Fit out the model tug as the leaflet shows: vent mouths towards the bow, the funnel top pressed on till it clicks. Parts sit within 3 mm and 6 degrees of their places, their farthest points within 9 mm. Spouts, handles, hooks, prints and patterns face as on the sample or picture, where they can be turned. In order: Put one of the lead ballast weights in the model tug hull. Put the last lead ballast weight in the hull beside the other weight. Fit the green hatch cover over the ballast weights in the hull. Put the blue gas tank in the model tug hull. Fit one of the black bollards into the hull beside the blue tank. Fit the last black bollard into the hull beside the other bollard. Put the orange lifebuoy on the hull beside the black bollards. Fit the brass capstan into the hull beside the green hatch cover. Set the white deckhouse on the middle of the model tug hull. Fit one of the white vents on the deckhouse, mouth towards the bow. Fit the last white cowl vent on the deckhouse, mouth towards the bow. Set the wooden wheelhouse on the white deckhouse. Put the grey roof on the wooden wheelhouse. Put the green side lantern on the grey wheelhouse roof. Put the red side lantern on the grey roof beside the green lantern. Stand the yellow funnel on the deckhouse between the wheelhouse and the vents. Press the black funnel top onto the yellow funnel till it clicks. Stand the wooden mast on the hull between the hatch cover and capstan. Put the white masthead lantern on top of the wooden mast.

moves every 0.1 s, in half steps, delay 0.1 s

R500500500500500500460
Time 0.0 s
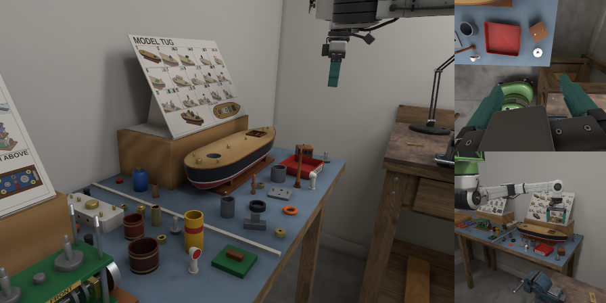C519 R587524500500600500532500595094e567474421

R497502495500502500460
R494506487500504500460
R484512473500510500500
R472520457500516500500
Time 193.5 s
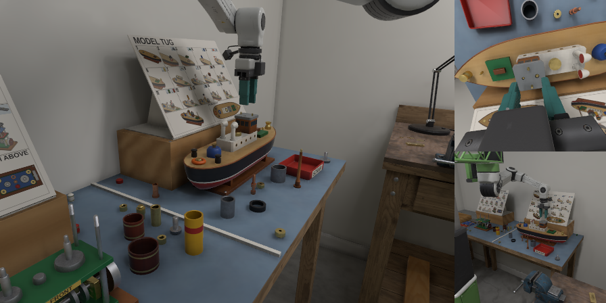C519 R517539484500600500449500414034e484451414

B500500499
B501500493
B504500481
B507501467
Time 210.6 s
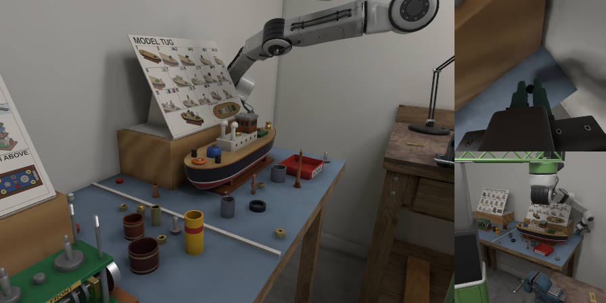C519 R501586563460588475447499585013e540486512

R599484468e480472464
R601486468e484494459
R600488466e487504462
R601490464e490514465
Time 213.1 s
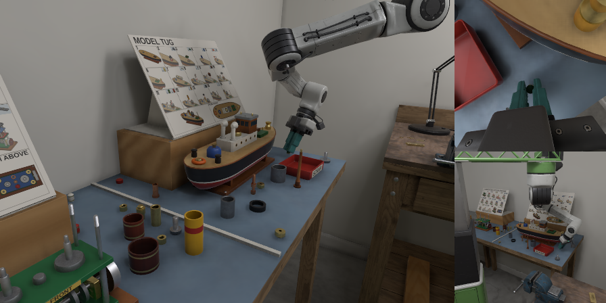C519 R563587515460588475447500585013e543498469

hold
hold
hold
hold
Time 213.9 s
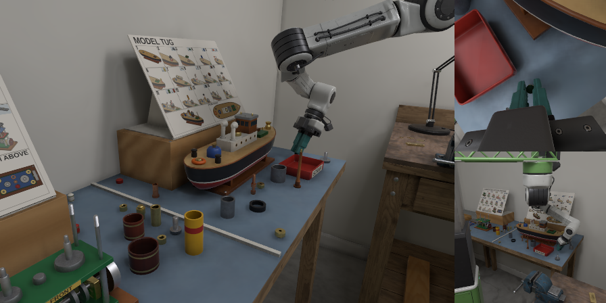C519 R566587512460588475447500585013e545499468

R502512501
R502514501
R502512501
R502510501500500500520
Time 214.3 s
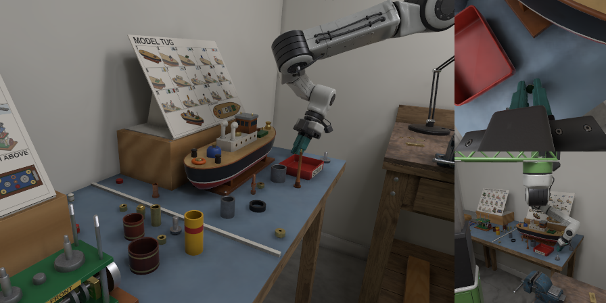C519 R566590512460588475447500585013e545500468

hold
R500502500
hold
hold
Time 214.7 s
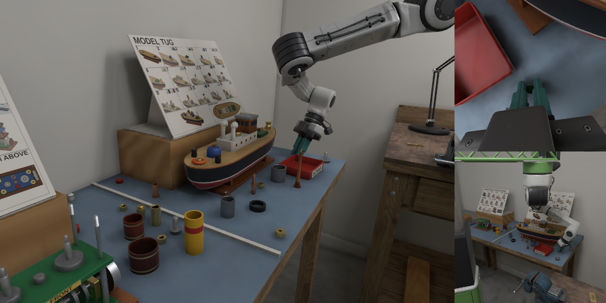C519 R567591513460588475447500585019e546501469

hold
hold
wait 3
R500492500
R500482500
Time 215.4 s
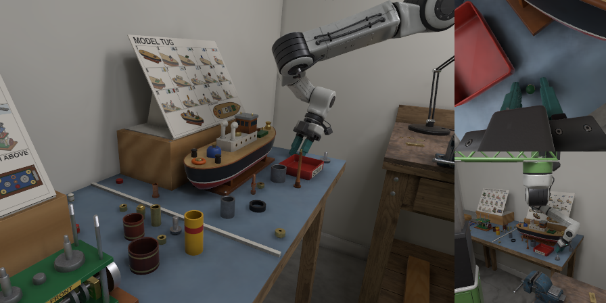C519 R567591513460588475447500585033e546501468

R500470500503500497500
R500464500505500491500
R500472500509500484500e492472460
R502486501514500477500e496476442
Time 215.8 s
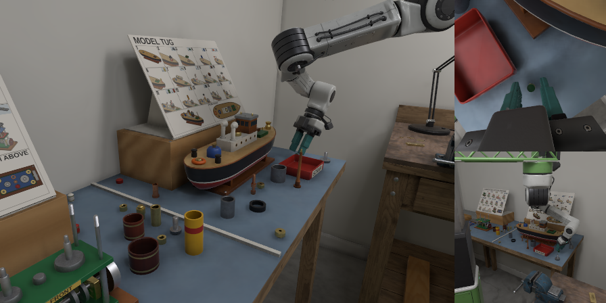C519 R566585513464591477447500585033e544496463

R502496501517500474500e502484431
R502498501518500472500
R502500501518500472500
R500500500518500472500
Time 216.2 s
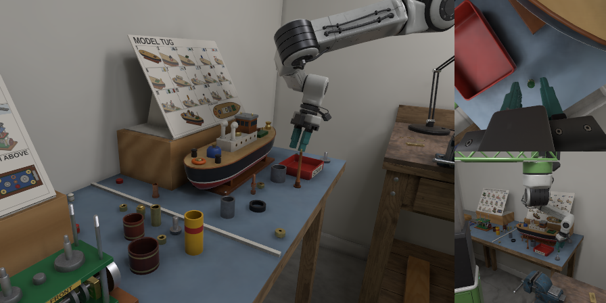C519 R567584513482598488447500585033e545494449

R500502500514500477500
R502500501512500483500
R502500501508500488500
R500500500505500491500
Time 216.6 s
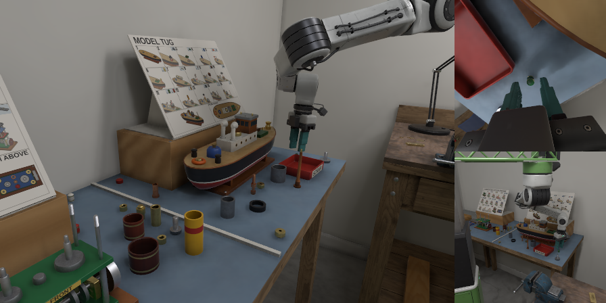C519 R567584513497600498447500585033e548495440

hold
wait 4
R501500498
hold
hold
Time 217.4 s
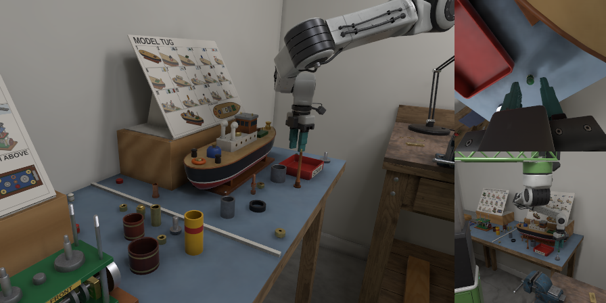C519 R567584513500600500447500585033e549495439

hold
R500506500e499500502
R500514500e499502502
R502526501e503514505
R502532501502500501500e506520502
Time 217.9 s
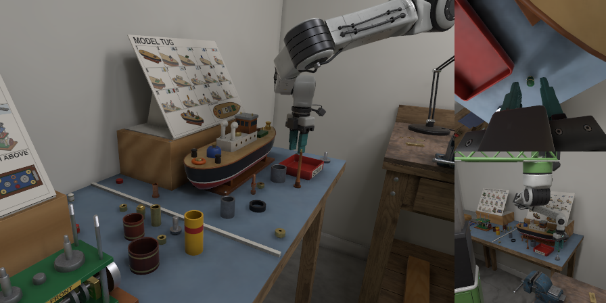C519 R567587513500600500447500585033e549496439

R500528500e504514501
R501520498e504512501
hold
R500502500
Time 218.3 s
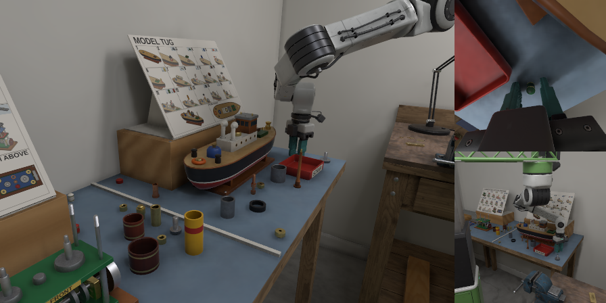C519 R567592513500600500447500585033e550499439

hold
R500500500500500500493
hold
R500500500500500500493
R500498500
hold
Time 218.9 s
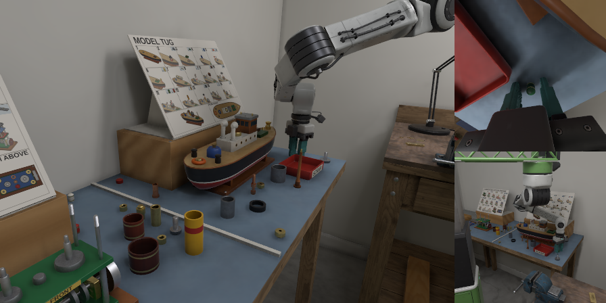C519 R567592513500600500447499585033e550499439

R500498500500500500493
R500500500
R500500500500500500493
hold
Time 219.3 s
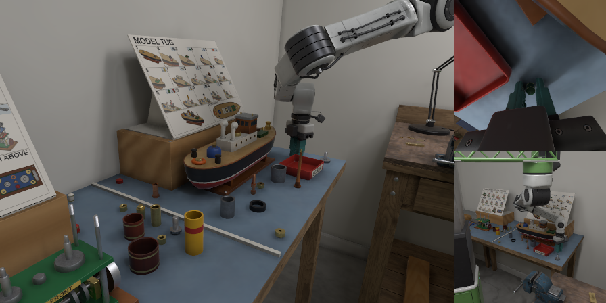C519 R567592513500600500447499585017e550499439

R501500498500500500494
hold
hold
hold
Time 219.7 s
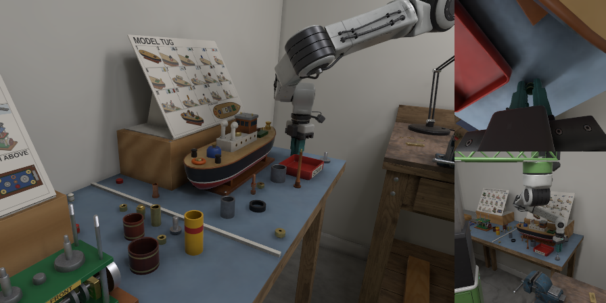C519 R567592513500600500447499585013e550499439

hold
R500490500
R500478500
R500458500
R496440499
R489420494500504500500e490442486
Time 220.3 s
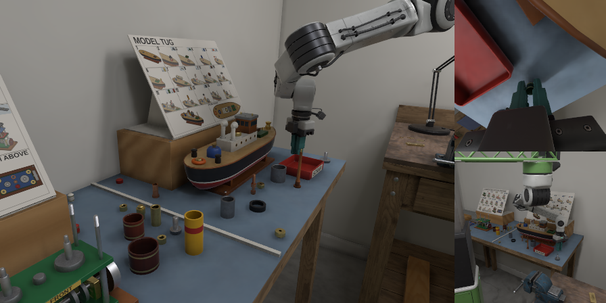C519 R567586513500600501447499585013e549494438

R483408488501508498500e492428480
R469404479498514499500
R457410471498518499500
R445420463500524500500
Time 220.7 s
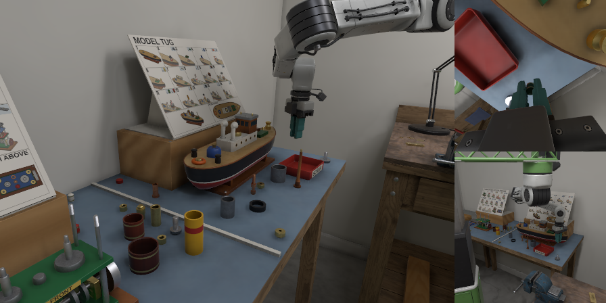C519 R562567509500600500453500588013e548479432

R435434453501528498500
R427444448500532500500
R423450447500534500500e528452454
R421454446500534500500e527454458
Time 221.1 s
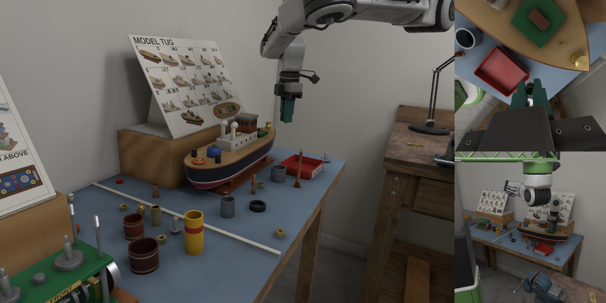C519 R548553500500600500473500596013e554467420

R420454444500534500500e528466461
R420456444499534502500e523476470
R425464446498534499500e518484477
R434470453500530500500e514486484
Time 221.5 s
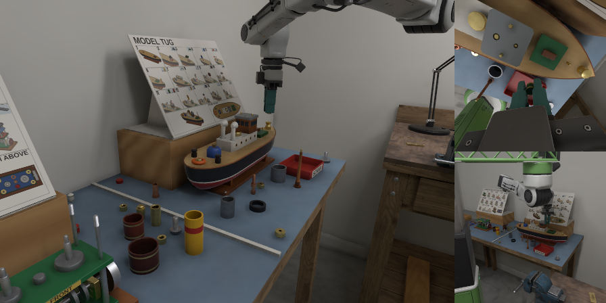C519 R531544488501600500497500600013e559461413

R446486461500524500500
R464500475499516502500
R481510487499510502500
hold
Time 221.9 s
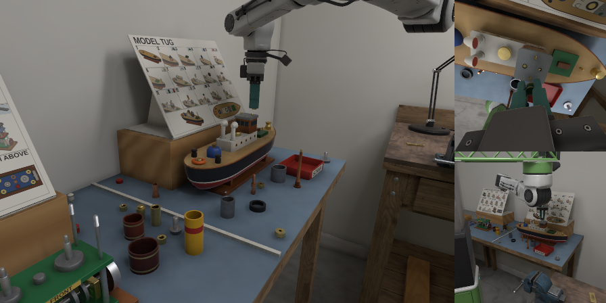C519 R521542481501600500512500599013e560462411

hold
R500500500
hold
hold
R503500505
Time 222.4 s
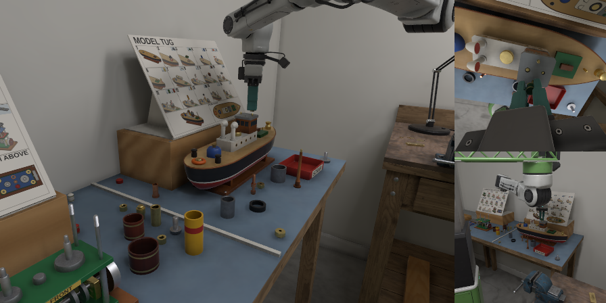C519 R521543481500600500514500599013e560462411

R504502508
R502508507
R501512503
R500512500
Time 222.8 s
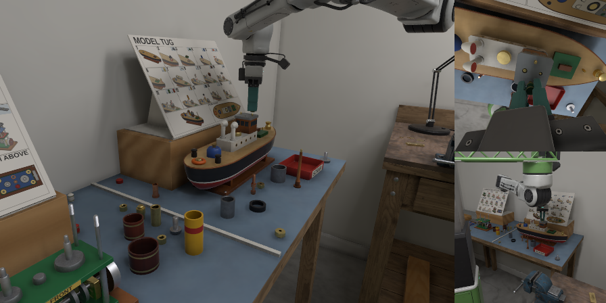C519 R521544482500600500514500599013e559463412

R500510500
R500506500
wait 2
R500504500
R500508500
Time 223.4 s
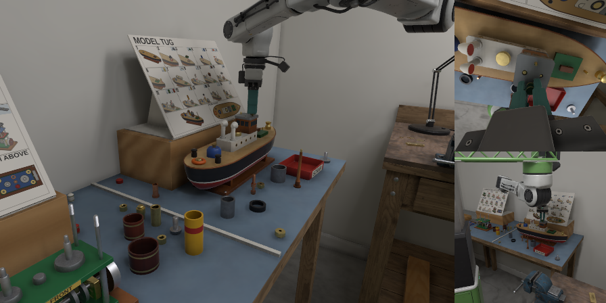C519 R521545482500600500513500599013e559464412

R500510500
R500508500
R500506500
R500506500500500500513
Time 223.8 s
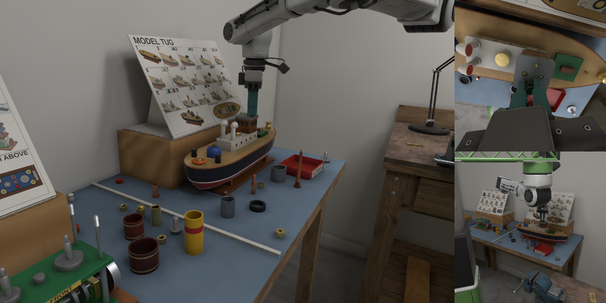C519 R521547482500600500513500599013e559465412

hold
hold
hold
hold
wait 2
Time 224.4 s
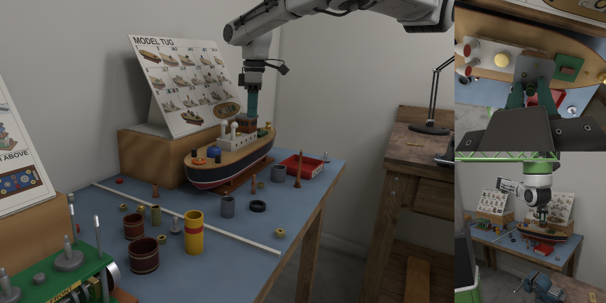C519 R521547482500600500513500599026e559465412

hold
R500490500
R503480499
R509464497
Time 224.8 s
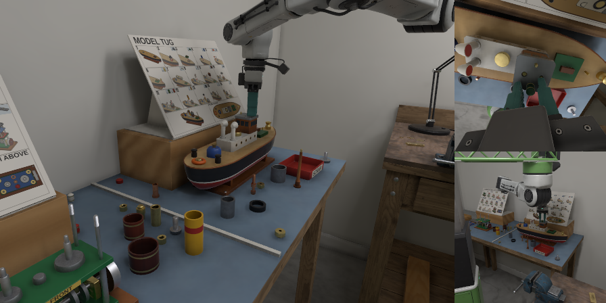C519 R521546482500600500513500599026e559464412

R521456494500500500508e512468489
R549468485e526466473
R575490477
R587520472
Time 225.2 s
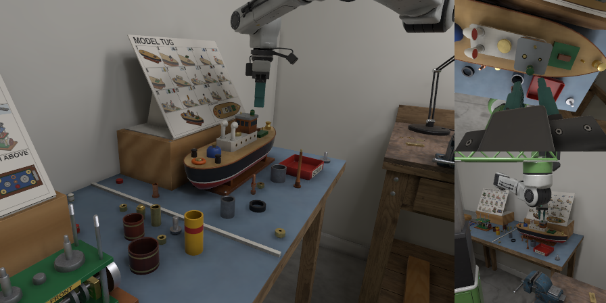C519 R531540479500600500513500599027e564459407

R580542474
R561566480
R540580488e506544489
R521580494e496544501
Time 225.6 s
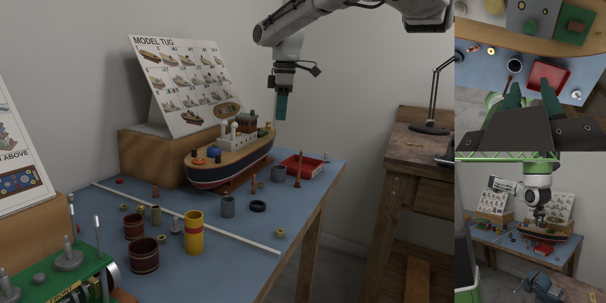C519 R544552475500600500513500599034e569465401

R509566497
R505546497
R502528501
R500512500
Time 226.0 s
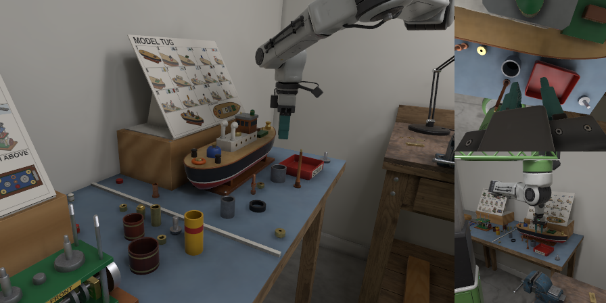C519 R545563474500600500513500599034e568472402

hold
hold
R500498500
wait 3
B500501505
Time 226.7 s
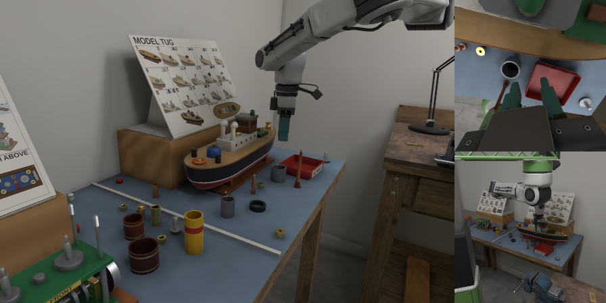C519 R545563474500600500513500599034e568472402

B499504514
B498507524
B497510533
B497513542
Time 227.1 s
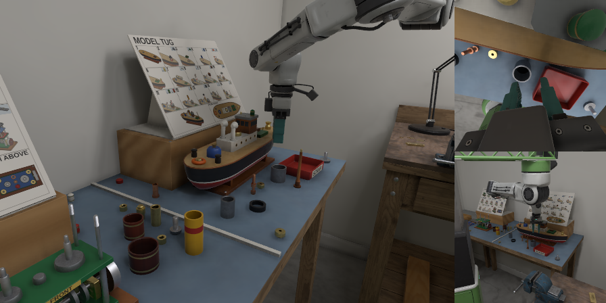C519 R537563464500600500507500600034e565472394

B496515550
B495517558
B494518564
B494520569
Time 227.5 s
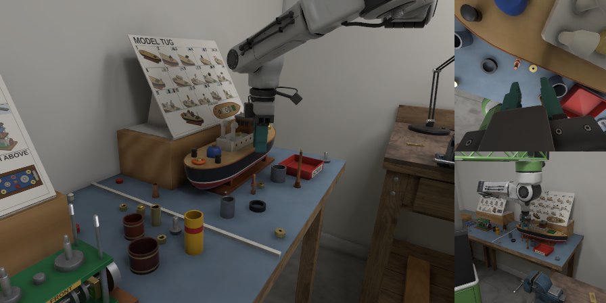C519 R520563438500600500489500599034e559472373

B493521574
B493522577
B493523578
B493523579
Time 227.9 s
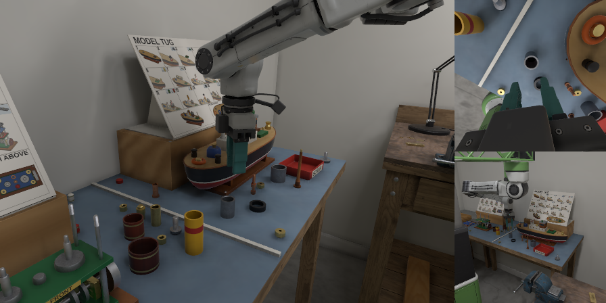C519 R504563398500600500466500594034e558472344

B493522578
B493522576
B494521572
B494520567
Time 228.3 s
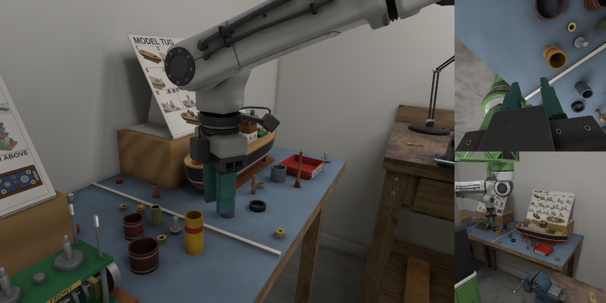C519 R498563356500600500445500584034e563472316

B494518562
B495516555
B496514547
B497511539
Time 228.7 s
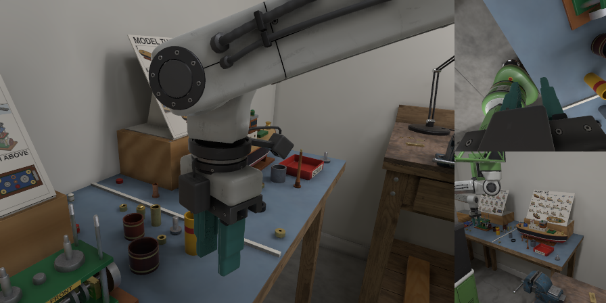C519 R501563324500600500432500573034e571472296

B498508530
B499506520
B499503510
hold
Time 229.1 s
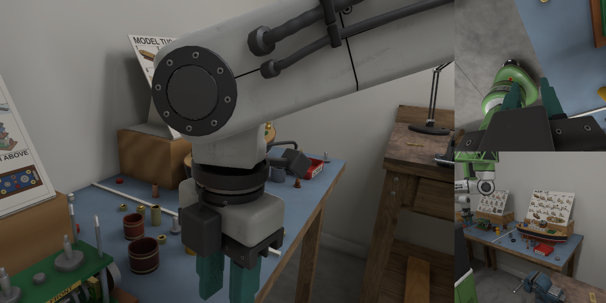C519 R503563312500600500427500568034e575472289

hold
hold
hold
R499500502
R495500509
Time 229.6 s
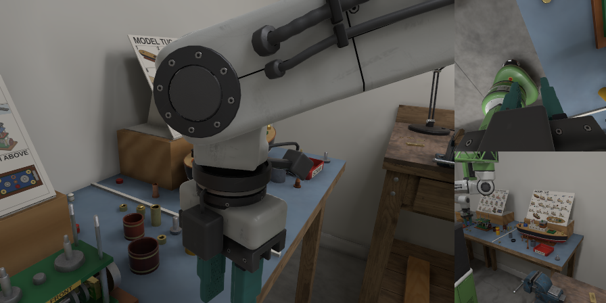C519 R503563313500600500427500568034e575472289

R490502518497498501500
R479504533497498503500
R468508551496496505500
R458510568494496506500
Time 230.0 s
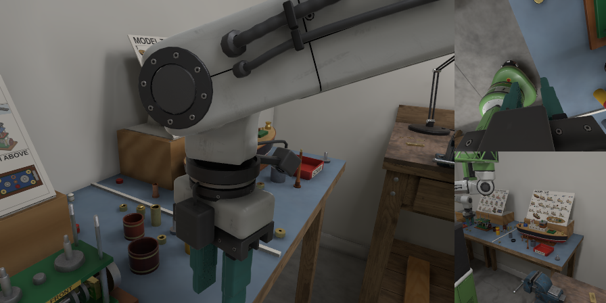C519 R499564319498600498426500567034e569475289

R452512581491494508500
R448514588491494509500
R444514591491494509500e393540511
R444512591489494507500
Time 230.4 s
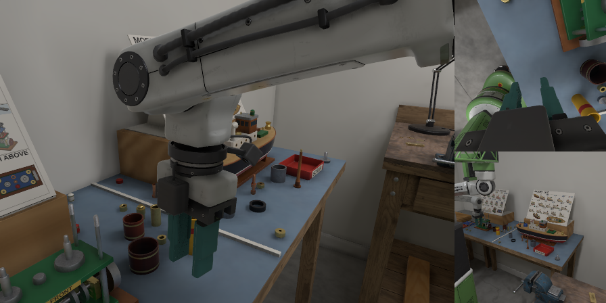C519 R488567337493599491423500564034e550483289

R445512589489492507500
R445514589491492509500
R445514589491494509500
R441512588489494507500e383540560
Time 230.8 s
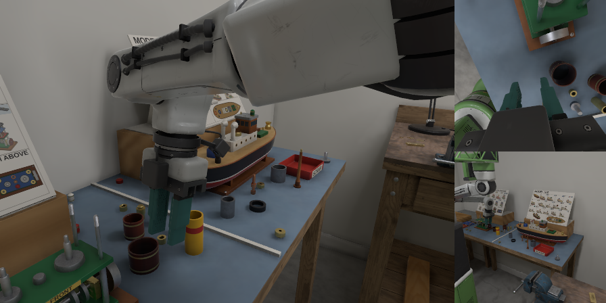C519 R476570356488598483420500560034e526493297

R440512585489494507500e387534568
R437512582489494509500e395530575
R432512578489494509500e403528582
R425512574489492507500e410522586
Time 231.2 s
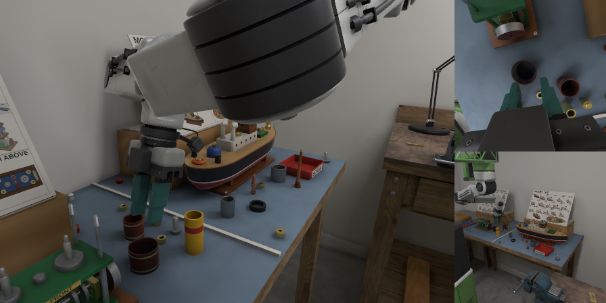C519 R463573373483595475417501556034e503500313

R421514566489492507500e421516585
R413512558489494509500e430510584
R406512547489494509500e437502582
R402512535489494507500
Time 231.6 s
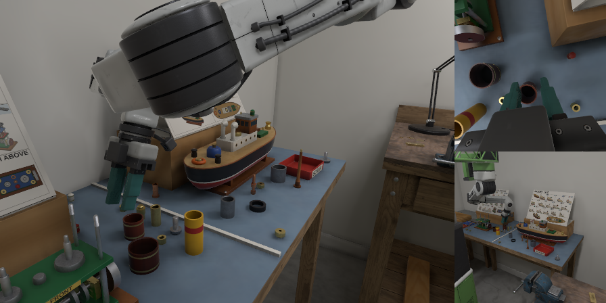C519 R445576386481592466414501551034e487502332

R401512524491494508500
R417518515491496508500
R436524508494498506500
R461524504497500503500
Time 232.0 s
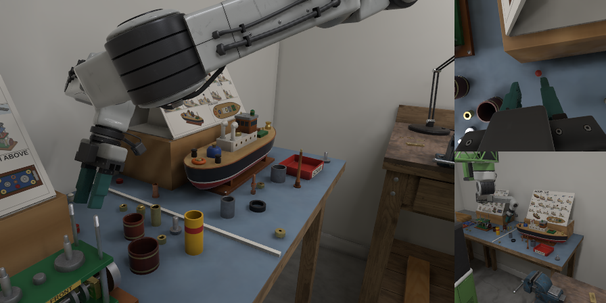C519 R427580390478589459412501548034e480503345

R481520500e494504517
R494512500499500502500e496496507
Re499500502
hold
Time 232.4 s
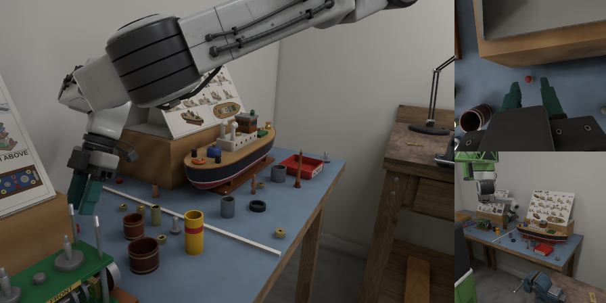C519 R425583390478588458412500548034e479504348

hold
hold
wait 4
R497504491
R495510484
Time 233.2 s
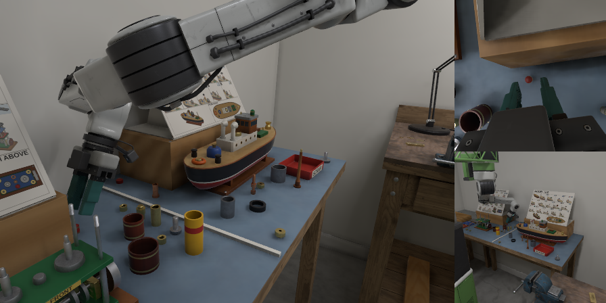C519 R424583389477588458412500548034e480504347

R496524482
R497536484
R499534489
R499524496
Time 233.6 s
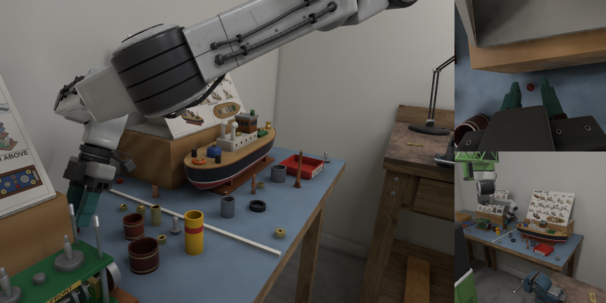C519 R424589386478588458412500548034e481507347

R502512501
hold
R500500500
R500500500501500498493
hold
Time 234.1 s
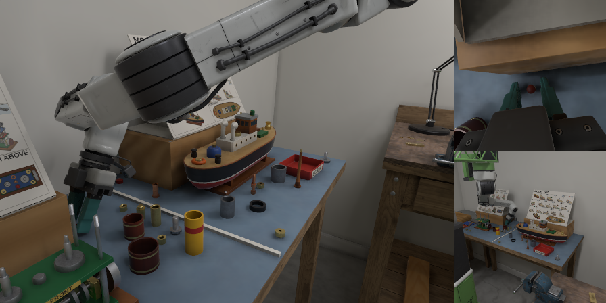C519 R424591386478588458412500548034e481508348

R500498500500500500493
hold
R500498500500500500493
R500500500500500500493
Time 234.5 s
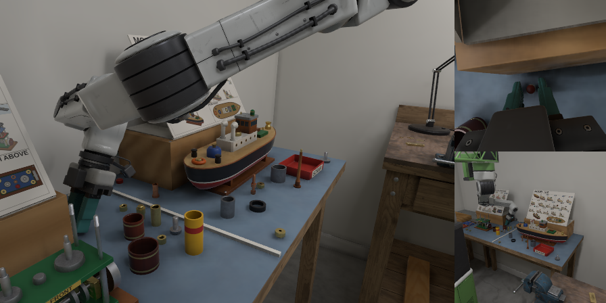C519 R424591386478588459412501548027e481508348

hold
R500500500500500500493
hold
R500498500500500500493
hold
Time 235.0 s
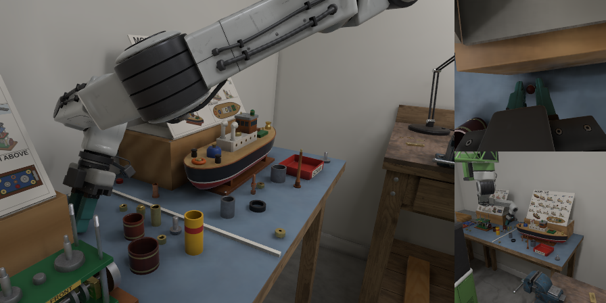C519 R424591386478588459412501548016e481508348

R500498500500500500494
hold
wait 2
R502500501
hold
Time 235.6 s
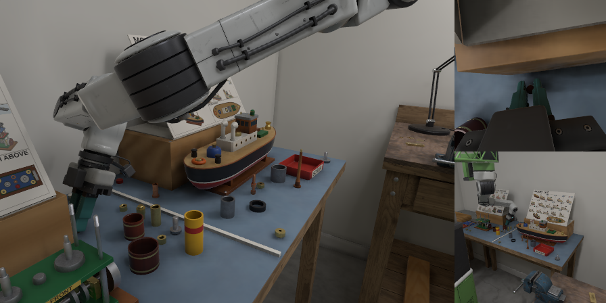C519 R423591386478588459412501548013e481508348

hold
hold
R500490500e495488496
R500476500
R500454500
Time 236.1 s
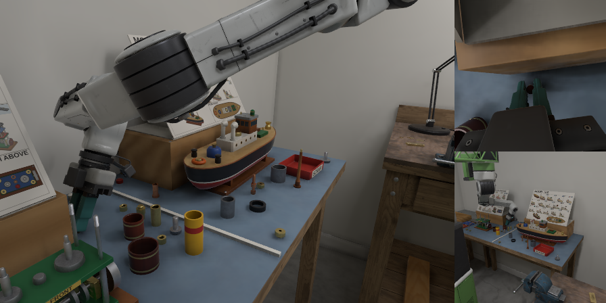C519 R424590386478588459412500548013e481506347

R503436503500502500500
R509414511500506500500e493456477
R518402521500510500500e490448478
R529402533500516500500e489448484
